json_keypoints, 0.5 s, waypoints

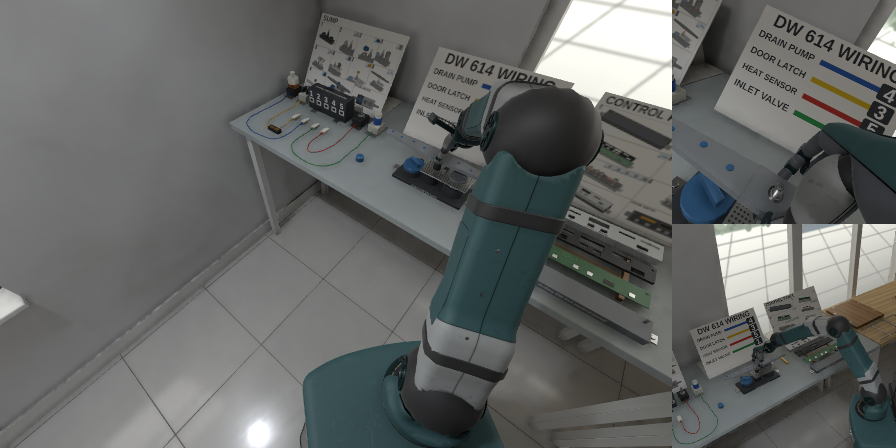R 633 -273 120, 24 20 -95, 64 -77 0, 25, tips 15 18 125, 15 72 125, 6 44 63. Base. Camera 14 159 657, 61 -11 -78, -18 -98 0
{"arm": {"points": [604.6, -296.4, 234.4, 619.0, -255.2, 120.4, 647.6, -290.0, 120.3], "thumb": [15.2, 18.3, 124.5], "index": [14.8, 72.3, 125.5], "middle": [6.2, 44.5, 63.0]}, "base": [0.0, 0.0, 0.000]}

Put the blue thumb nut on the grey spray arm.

{"arm": {"points": [604.5, -296.5, 234.4, 615.5, -251.2, 120.4, 650.8, -294.0, 120.2], "thumb": [15.2, 12.3, 124.5], "index": [14.9, 80.6, 125.3], "middle": [6.2, 44.5, 69.9]}}
